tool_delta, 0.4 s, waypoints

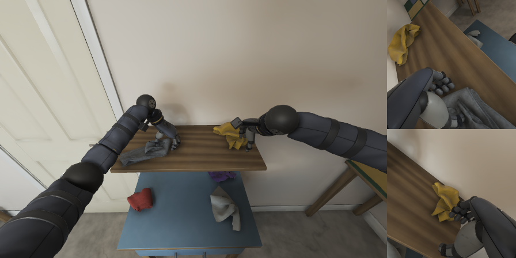R 198 394 424, 0 100 9, -1 -9 100, 55, tips 15 12 124, 21 82 125, 4 82 125, -12 82 121, -28 84 109. L -130 493 501, -26 96 5, -97 -26 2, 55, tips 15 -12 124, 21 -82 125, 4 -82 125, -13 -83 122, -27 -84 109. Base. Head 0 38. Camera 1638, 0 62 79, 100 0 0

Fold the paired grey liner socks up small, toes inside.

R500500500500500500499t500500500i500499500m500500501l499500500 L500498504500500500499t500498500i500502500m500502500r500502500l500501500 B500500500 E504495
